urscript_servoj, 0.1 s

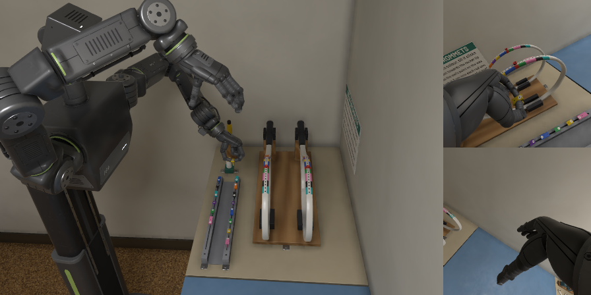R joints 161 31 -125 90 -60 76 -134, 483 -143 722, 0 0 -100, 100 0 0, 81, tips 13 -10 103, 18 89 104, 3 90 105, -11 90 102, -24 88 86. L joints 80 86 -110 134 27 -39 91, 414 257 272, 8 -33 -94, -99 -11 -5, 2, tips 15 -27 90, 16 -48 92, 6 -37 53, -9 -35 47, -18 -35 43. Torso joints 891. Base. Camera 683 -836 1097, -23 80 -56, 97 22 -8
servoj([2.8061, 0.5325, -2.1877, 1.5684, -1.0527, 1.3194, -2.3317]) # right
rq_move(0) # right
set_thumb([0.013, -0.010, 0.103]) # right
set_index([0.018, 0.089, 0.104]) # right
set_middle([0.003, 0.090, 0.105]) # right
set_ring([-0.011, 0.090, 0.102]) # right
set_little([-0.024, 0.088, 0.086]) # right
servoj([1.3911, 1.4960, -1.9214, 2.3474, 0.4633, -0.6840, 1.5805]) # left
rq_move(247) # left
set_thumb([0.015, -0.027, 0.090]) # left
set_index([0.016, -0.048, 0.092]) # left
set_middle([0.006, -0.037, 0.053]) # left
set_ring([-0.009, -0.035, 0.047]) # left
set_little([-0.018, -0.035, 0.043]) # left
set_torso([0.891])
set_base([0.000, 0.000, 0.0000])

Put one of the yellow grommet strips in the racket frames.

servoj([2.8045, 0.5315, -2.1880, 1.5663, -1.0529, 1.3191, -2.3327]) # right
servoj([1.5127, 1.4826, -1.8289, 2.1878, 0.8796, -0.6594, 1.2403]) # left
rq_move(255) # left
set_thumb([0.015, -0.033, 0.088]) # left
set_index([0.016, -0.043, 0.089]) # left
set_base([0.000, 0.000, -0.0001])
